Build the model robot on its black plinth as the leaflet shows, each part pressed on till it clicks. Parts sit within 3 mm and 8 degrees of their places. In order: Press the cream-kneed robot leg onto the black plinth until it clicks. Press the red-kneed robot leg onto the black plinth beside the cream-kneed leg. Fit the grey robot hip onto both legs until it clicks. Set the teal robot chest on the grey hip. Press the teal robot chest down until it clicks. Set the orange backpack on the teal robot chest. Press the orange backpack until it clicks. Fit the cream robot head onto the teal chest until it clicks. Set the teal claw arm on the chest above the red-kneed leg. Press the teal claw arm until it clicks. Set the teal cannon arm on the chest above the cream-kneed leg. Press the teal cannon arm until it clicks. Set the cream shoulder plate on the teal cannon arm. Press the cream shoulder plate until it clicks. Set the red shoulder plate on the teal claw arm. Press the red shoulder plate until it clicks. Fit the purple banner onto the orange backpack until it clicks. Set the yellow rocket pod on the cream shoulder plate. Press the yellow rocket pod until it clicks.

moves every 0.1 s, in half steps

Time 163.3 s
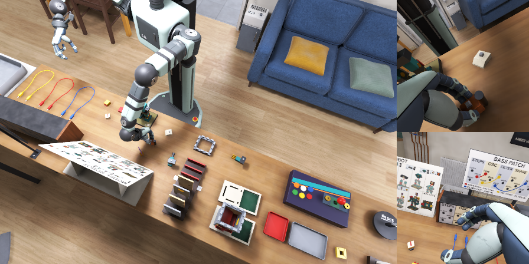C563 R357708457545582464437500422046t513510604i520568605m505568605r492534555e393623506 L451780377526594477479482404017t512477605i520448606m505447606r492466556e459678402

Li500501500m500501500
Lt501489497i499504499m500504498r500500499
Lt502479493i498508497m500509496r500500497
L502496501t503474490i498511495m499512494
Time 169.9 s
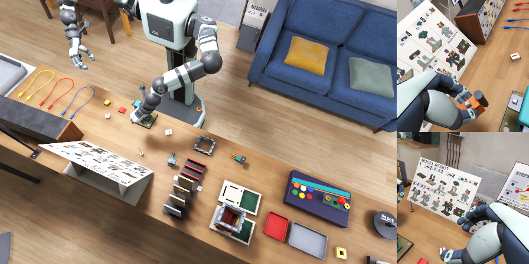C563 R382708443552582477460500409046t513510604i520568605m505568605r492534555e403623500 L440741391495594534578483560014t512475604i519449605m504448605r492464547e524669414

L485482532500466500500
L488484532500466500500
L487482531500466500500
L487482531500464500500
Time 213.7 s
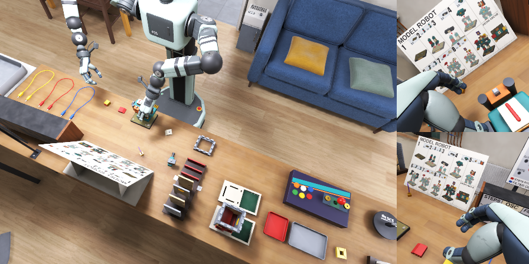C563 R381738443552582477459500409036t513515605i519564605m505563606r492534555e360650527 L445747401478597510534498594063t513497605i520422606m506422605r492466555e524669414

L503478503
L503482503t500501500
Lt500502500
hold
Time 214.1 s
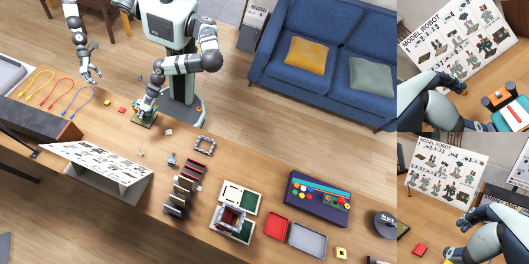C563 R382737443552582476459500409036t513515605i519564605m505563606r492534555e360649527 L445744401477597508534500594063t512498605i520422606m506422605r492466555e524668415

hold
hold
hold
L508484494498500499500
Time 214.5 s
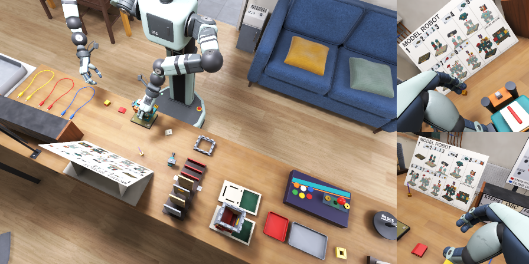C563 R382737443552582477459500409036t513515605i519564605m505563606r492534555e360650527 L445744400477597508534500594064t512498605i520422606m506422605r492466555e524668415

L517472480498502499500
L535490454498504496500
L552516431498504493500
L561530418497504492500e548532499
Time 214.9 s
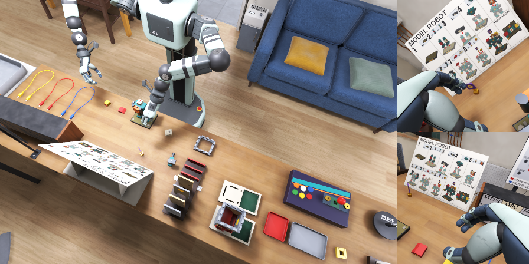C563 R382737443552582476459500409036t513515605i519564605m505563606r492534555e360650527 L453743389481598507536500593064t512498605i520422606m506422605r492466555e532668415

L560532415497506492500e543534500
L559532416497506492500
L557530419497506492500
L558530421497504492500
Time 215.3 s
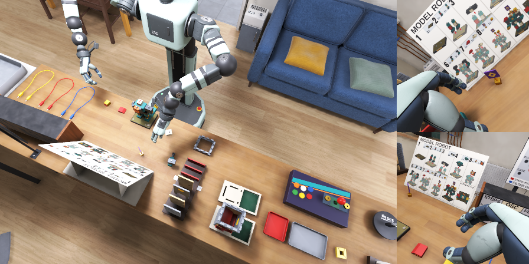C563 R382737443552582476459500409036t513515605i519564605m505563606r492534555e360650527 L466750370488599506540500592064t512498605i520422606m506422605r492466555e540673416

L557530419497504492500
L558530418494506492500
L557530419494506492500
L550526433495504493500
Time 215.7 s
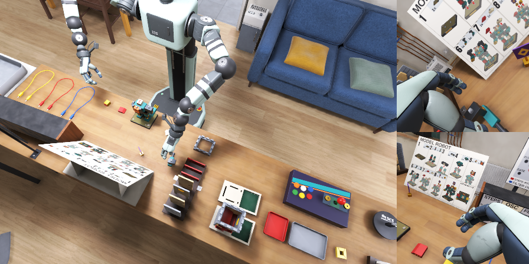C563 R382737443552582476459500409036t513515605i519564605m505563606r492534555e360650527 L478757352494600503544500590064t512498605i520422606m506422605r492466555e540678415

L537518448497502495500
L527512463498502496500
L519508474497502497500
L510504488
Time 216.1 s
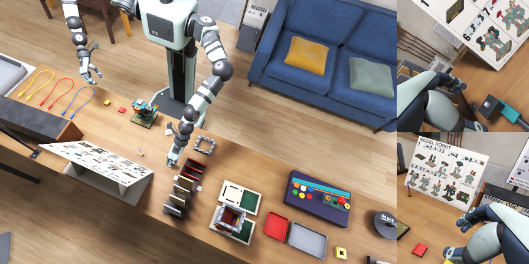C563 R382737443552582477459500409036t513515605i519564605m505563606r492534555e360650527 L484760344497600501545500589064t512498605i520422606m506422605r492466555e537680414

L504500498
L502498501500500500500
hold
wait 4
L499500504
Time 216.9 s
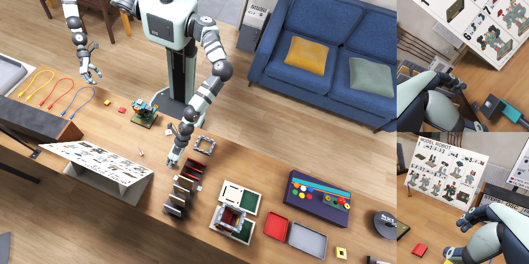C563 R382737443552582477459500409036t513515605i519564605m505563606r492534555e360650527 L484760343497600501545500589064t512498605i520422606m506422605r492466555e537681414

hold
L500498503
hold
hold
L500512503t501499500i500503500m500503500e497518497
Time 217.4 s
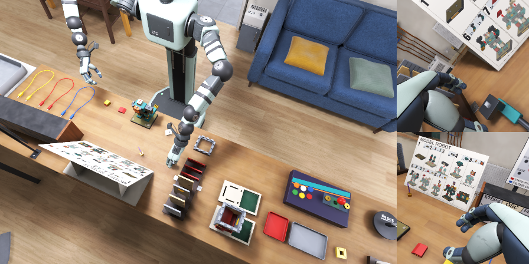C563 R382737443552582477459500409036t513515605i519564605m505563606r492534555e360650527 L483760344497600501545500589064t512498605i520422606m506422605r492466555e537681414

L500524503t501495500i500504500m500505500
L503536503t500492500i500504500
L502540501t500498500i500504500m500505500
L499536502t500498500i500504500m500505500
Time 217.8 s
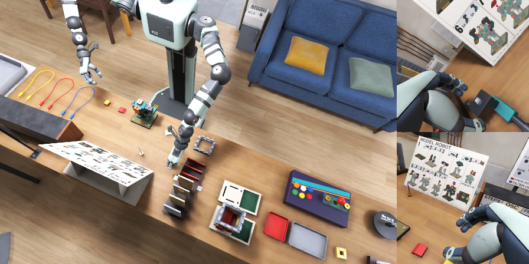C563 R382737443552582477459500409036t513515605i519564605m505563606r492534555e360649527 L483769344497600501545500589053t513493605i520428606m506428605r492466555e536686413

L497528503t500501500i500499500m500501500
L500520503t500494500i500502500m500502500
L503512503t500501500i500501500
L502506501t500499500i500503500
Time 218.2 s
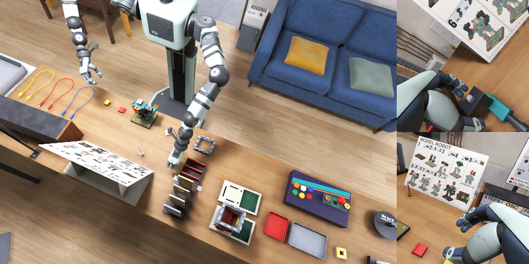C563 R382737443552582476459500409036t513515605i519564605m505563606r492534555e360649527 L483773344497600501545500589049t513491605i520429606m506431605r492466555e534688413

Lt500495499i500503500m500504499
L500498503t501484497i499507499m499508498r500500498
Lt500501500i500500499m500499500r500500501
Lt500502500i500501500m500500501r500500501
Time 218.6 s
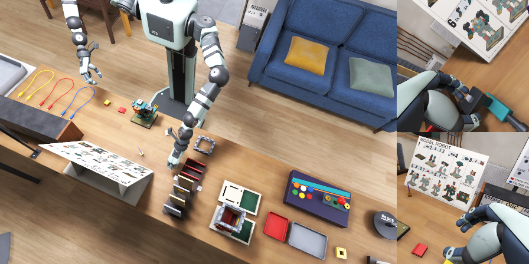C563 R382737443552582476459500409036t513515605i519564605m505563606r492534555e360649527 L483773344497600501545500589039t513485604i519433605m505434605r492466555e534689413

Lt500501501i501503501m500502501
Lt500496500m500505500
Lt500495500i500505500m500505500
Lt500495500i500506500m500505500
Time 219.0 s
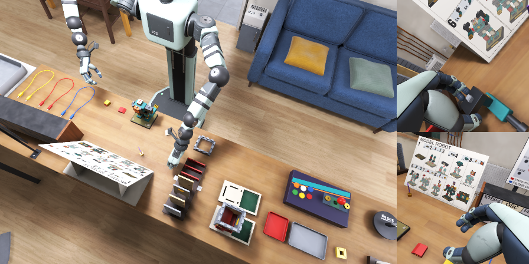C563 R382737443552582477459500409036t513515605i519564605m505563606r492534555e360649527 L483773344497600501545500589032t513483604i520438606m505439605r492466556e534689413

Lt500496500i500506500m500505500
Lt500496500i500506500m500505500
Lt500496500i500506500m500505500
Lt500496500i500506500m500505500
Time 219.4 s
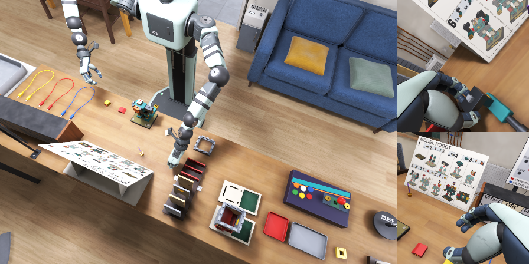C563 R382737443552582477459500409036t513515605i519564605m505563606r492534555e360649527 L483773344497600501545500589023t513479605i520444606m505445605r492466556e534689413

Lt500501500i500501500m500505500
Lm500505500
Lt501489497i499507498m500503498r500500499
Lt502478493i498512496m500506496r500500497
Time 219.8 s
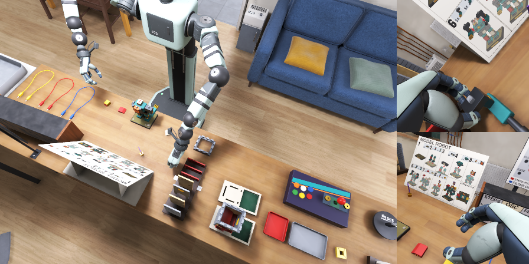C563 R382737443552582477459500409036t513515605i519564605m505563606r492534555e360649527 L483773344497600501545500589020t513480604i520446606m505447605r492466555e534689413

Lt503471490i498515495m499510495
L500494503m499511495
L500476503t503474491r500500498
L500452503r500500498
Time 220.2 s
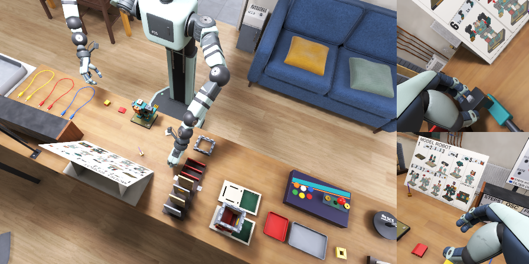C563 R382737443552582477459500409036t513515605i519564605m505563606r492534555e360649527 L483770344497600501545500589019t512478604i521446606m505447605r492466552e535687413

L496424507r500500498
L493404515502502501500
L487398521r500500498
L485398524e509450511
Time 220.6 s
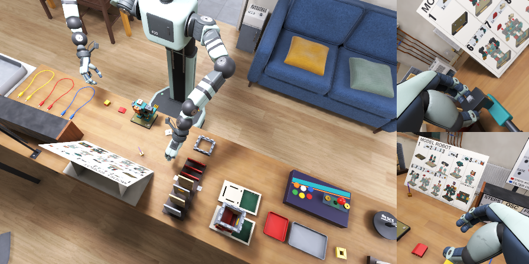C563 R382737443552582477459500409036t513515605i519564605m505563606r492534555e360649527 L481753346496600502546500589019t512478604i521447606m505447605r492466550e539676415

L481398526e505452512
L481400528500502500500r500499498e501454511
L477404533
L472410539501502498500
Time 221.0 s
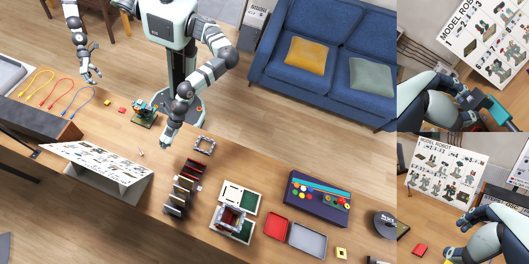C563 R382737443552582477459500409036t513515605i519564605m505563606r492534555e360650527 L476729353497600501547500588019t512478604i521447606m505447605r492465548e541666418

L461420551501504498500
L454432563500504500500t504474490r500499499
L447452573500504500500
L442470579500504500500
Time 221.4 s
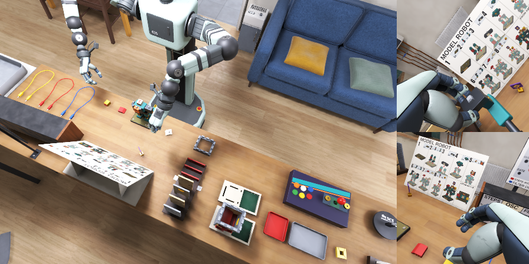C563 R382737443552582477459500409036t513515605i519564605m505563606r492534555e360650527 L465716367497600502550500587019t512478604i521446606m505447605r492464547e538656421

L441484581500504500500
L439492582500504500500e466486500
L438498584502506501500
L438500584502506501500
